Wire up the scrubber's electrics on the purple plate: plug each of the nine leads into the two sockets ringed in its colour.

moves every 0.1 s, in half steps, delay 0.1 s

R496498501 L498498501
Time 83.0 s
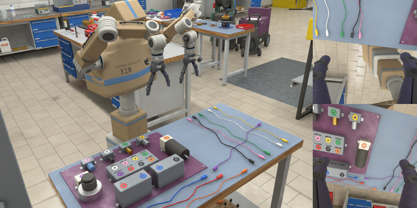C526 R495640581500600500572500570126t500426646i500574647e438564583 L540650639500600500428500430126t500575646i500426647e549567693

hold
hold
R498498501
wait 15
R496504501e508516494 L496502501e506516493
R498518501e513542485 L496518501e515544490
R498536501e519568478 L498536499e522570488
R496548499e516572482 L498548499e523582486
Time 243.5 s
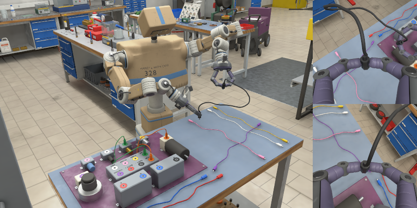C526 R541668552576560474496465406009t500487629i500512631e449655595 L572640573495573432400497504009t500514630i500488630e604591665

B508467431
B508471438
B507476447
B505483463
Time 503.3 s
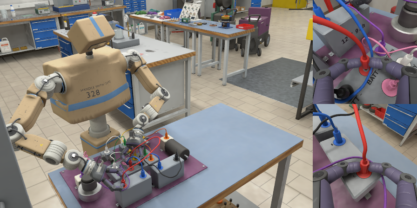C526 R456700475586550491491498400009t500486629i500512630e344652500 L458709518479551417403502526009t500513630i500488631e496674628

L499514504
L499512504
hold
hold
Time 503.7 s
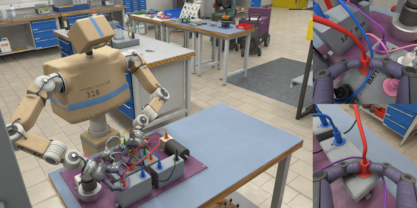C526 R456700475586550491491498400009t500486629i500512630e344652500 L458710518479552417403502526009t500513630i500488631e496674628

hold
hold
hold
hold
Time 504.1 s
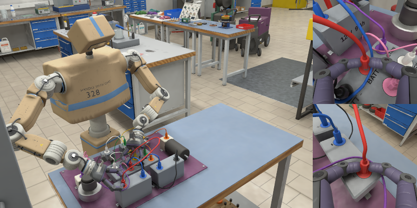C526 R456700475586550491491498400009t500486629i500512630e344652500 L458711518479552417403502526009t500513630i500488631e496674628

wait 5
L499504504
L499500504
L499492502498500499500e506492495
L499482502e508488494
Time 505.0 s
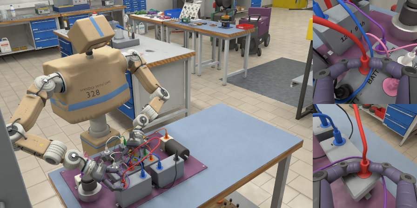C526 R456700475586550491491498400009t500486629i500512630e344652500 L458710518479552417403502526009t500513630i500488631e496674628

L499464498
L498452493
L496456491
L496470493
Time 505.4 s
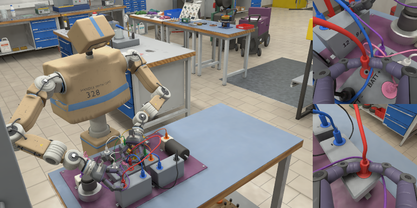C526 R456700475586550491491498400009t500486629i500512630e344652500 L457705517479552417403502526009t500513630i500488631e497671626

L497484497
hold
hold
hold
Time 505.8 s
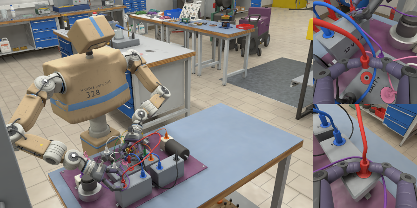C526 R456700475586550491491498400009t500486629i500512630e344652500 L457701515479552417403502526009t500513630i500488631e497669625

hold
hold
hold
hold
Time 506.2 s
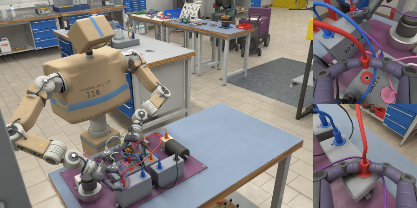C526 R456700475586550491491498400009t500486629i500512630e344652500 L457701515479552417403502526009t500513630i500488631e497669625

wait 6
L501490504500506500500
L500486506500514500500
L504484507500524500500
L504486507502532501500
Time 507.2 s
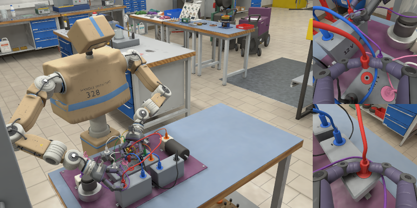C526 R456700475586550491491498400009t500486629i500512630e344652500 L457700516474552418405502532009t500513630i500488631e498668625

L505488506502538501500
L503492505500538500500
L500498506500538500500
L500502506500538500500
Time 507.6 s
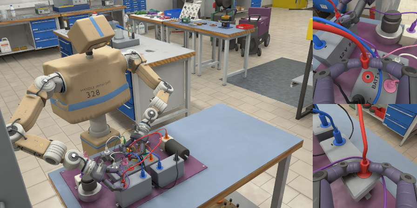C526 R456700475586550491491498400009t500486629i500512630e344652500 L457698516454552428416502555009t500513630i500488631e501662622

L502504507500538500500
L502506507500536500500
L502508507500524500500
L502508507
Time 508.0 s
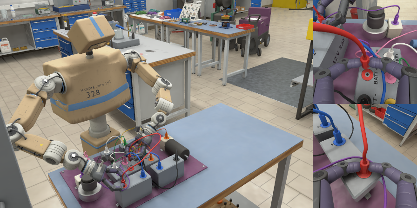C526 R456700475586550491491498400009t500486629i500512630e344652500 L457700517437552442433502574009t500513630i500488631e499654614

L500506506
hold
hold
hold
hold
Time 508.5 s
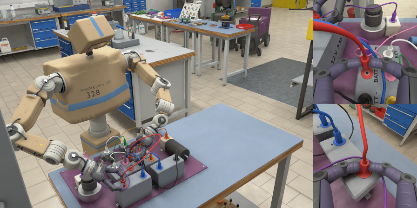C526 R456700475586550491491498400009t500486629i500512630e344652500 L457701518436552443434502575009t500513630i500488631e497652613

L498498506500502500500
hold
hold
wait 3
L500506506
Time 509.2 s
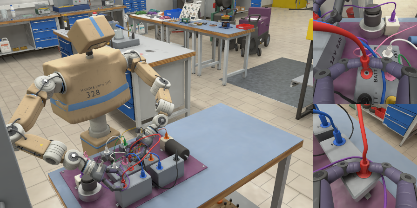C526 R456700475586550491491498400009t500486629i500512630e344652500 L457702518436552444435502576009t500513630i500488631e497652612

L498516506501500498500
L499526504
L499532504501500498500
L500528506
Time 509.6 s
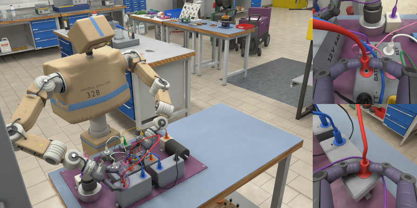C526 R456700475586550491491498400009t500486629i500512630e344652500 L457706518436553444435502576009t500513630i500488631e496653612

L499520504
L499514504
L499510504
L498506506
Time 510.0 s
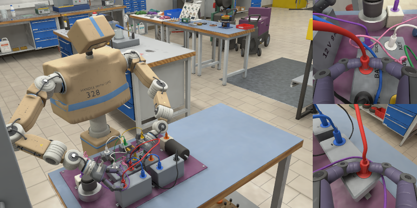C526 R456700475586550491491498400009t500486629i500512630e344652500 L457711518436553444435502576009t500513630i500488631e493654611

L501504504
hold
hold
hold
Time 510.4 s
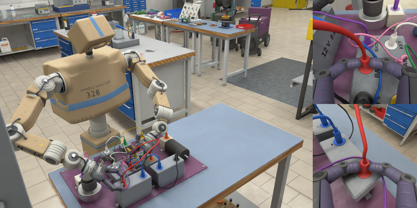C526 R456700475586550491491498400009t500486629i500512630e344652500 L457711518436553444435502576009t500513630i500488631e492654610

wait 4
L500502506
L500506506
L500508506
L499510504
L501514504
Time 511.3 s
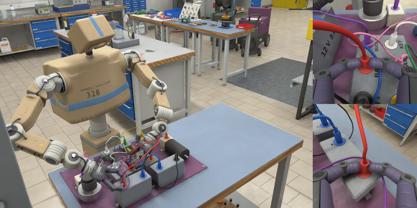C526 R456700475586550491491498400009t500486629i500512630e344652500 L457712518436553444435502576009t500513630i500488631e492654610

L500516506
L500516506
L500514506
hold
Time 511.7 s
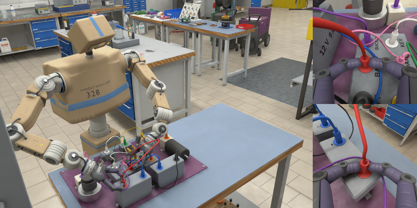C526 R456700475586550491491498400009t500486629i500512630e344652500 L457713518436552444435503576009t500513630i500488631e491654609

R501500502
hold
hold
R499498502
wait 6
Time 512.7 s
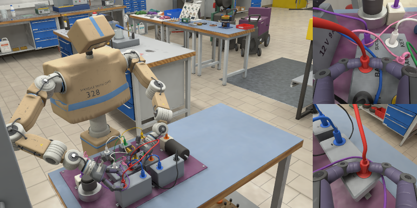C526 R456700475586550491491498400009t500486629i500512630e344652500 L457713518436552444435503576009t500513630i500488631e490654609

hold
Rt500517488i500473480 L501512504i500536467
Rt500505497i500491496 L501508504t500483488i500527479
Rt500499500i500501500 L501504504500498500500t500497496i500507493
R499496502t500496500i500503500 L501500504t500507500i500492499
R493488502502498509500t500495500i500506500 L507486510504500495500t500508501i500490500
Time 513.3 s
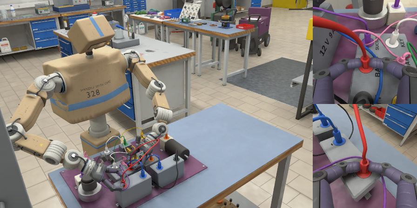C526 R456700475586550492491499400011t500485629i500513630e344652500 L457713518436553444435503576010t500514629i500488630e491654609

R486474504503494518500t500492501i500509500 L520468518510502488500t500509502i500489501
R472450504505488533500t500494500i500507500 L533438530519502478500i500494501
R457430504509484546500t500498500 L545416540527502471500t500504500i500497500
R449418502511484555500i500501500 L553404547532502463500
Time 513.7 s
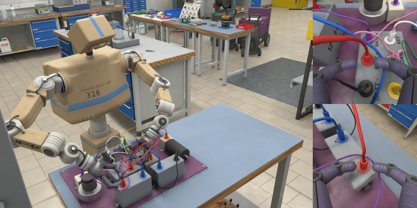C526 R452694475578563497497500400027t500477630i500520630e345646498 L462706521442564449435502576029t500523631i500478631e496650611

R448416501512482560500 L552400549533504464500i500499500
R453424503513484556500e603388491 L540408549527506472500t500498500e492392479
R460434507511486547500e600388506 L524422547519508485500i500501500e496408491
R464440510509486542500e596382522 L515428548515508492500t500494498i500506497e499416502
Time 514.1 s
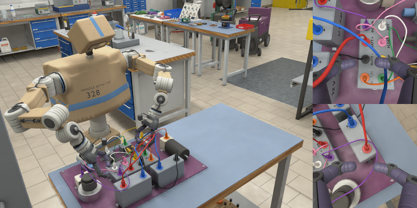C526 R441680475549587511506509401026t500478630i500521630e359627494 L472688530457583465438501578029t500523630i500478630e500630609

R450434521507482540500e578374533 L496418557513510498500t500492496i500512494e508418515
R433424530506480537500e556374544 L473408569510512501500t500491495i500514493e519422528
R421430541506484531500e522400540 L458412573507512504500t500503502i500496503e525432535
R425444549505486526500e499422533 L453418569505510504500e516446532
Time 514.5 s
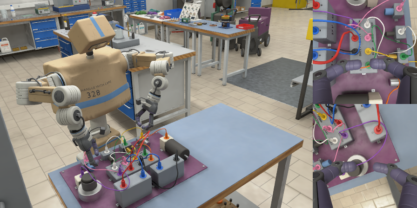C526 R429667479523595520515517403026t500478630i500521630e371603499 L470671542457586474444496582009t500515626i500489625e504614613

R441466543505490518500e491448522 L460440551505508504500e506462523
R461480532503494511500e491468516 L471460533e502472515
R482490520e500486508 L487482517e500484508
Re507494504
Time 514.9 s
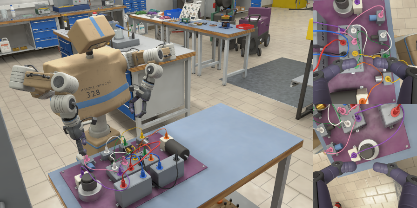C526 R418661486512597523518520404026t500478630i500521630e367591504 L463661551454586478447493584026t500521630i500479631e507605619

hold
hold
hold
hold
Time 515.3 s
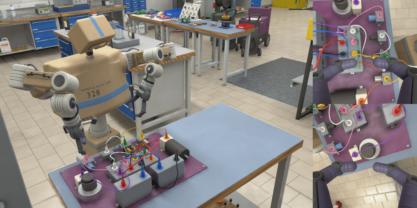C526 R418661486511597523519521404026t500478630i500521630e367590505 L463660551454586479447493585026t500522630i500479631e507604620

R498498506
hold
R498498506
hold
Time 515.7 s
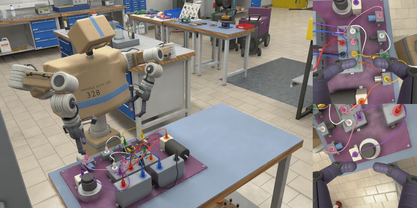C526 R418661487511597523519521404026t500478630i500521630e366590504 L463660551454586479447493585026t500522630i500479631e507604620

R499498504
hold
hold
hold
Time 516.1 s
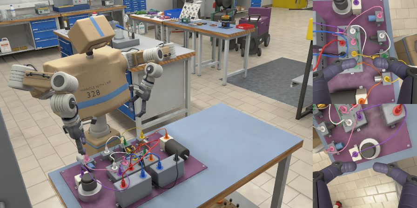C526 R418661486511597523519521404026t500478630i500521630e366590504 L463660551454586479447493585026t500522630i500479631e507604620

hold
hold
hold
hold
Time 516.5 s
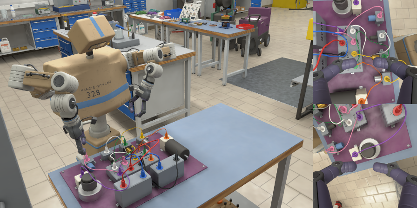C526 R418661486511597523519521404026t500478630i500521630e366590504 L463660551454586479447493585026t500522630i500479631e507604620

done
